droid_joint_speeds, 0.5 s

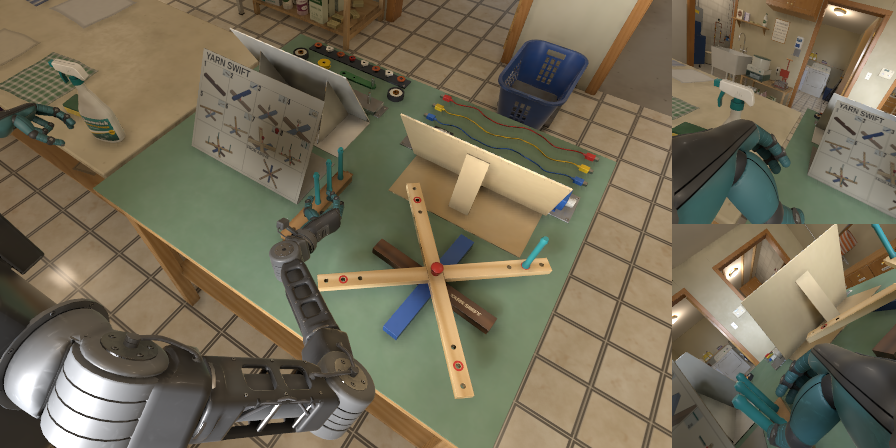R joints 33 40 -71 92 136 49 5, 630 -148 903, 75 61 -25, 63 -77 0, 32, tips 15 23 124, 23 70 125, 6 70 125, -10 40 66. L joints -28 30 45 120 77 -61 28, 416 461 1031, 38 -67 -64, -87 -49 0, 50, tips 15 -14 124, 24 -80 126, 7 -80 125, -10 -40 66. Torso joints 573. Base. Camera 61 -511 1751, 50 28 -82, 48 -87 0

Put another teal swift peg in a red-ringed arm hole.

[0.07, -0.21, 0.01, -0.25, -0.01, -0.06, -0.02, 0.79, 0.000, 0.017, 0.000, 0.000, -0.016, 0.000, 0.000, -0.018, 0.000, 0.000, 0.000, 0.000, 0.00, 0.00, 0.00, 0.00, 0.00, 0.00, 0.00, 0.48, 0.000, 0.000, 0.000, 0.000, 0.000, 0.000, 0.000, 0.000, 0.000, 0.000, 0.000, 0.000, 0.000, 0.000, 0.000, 0.000]
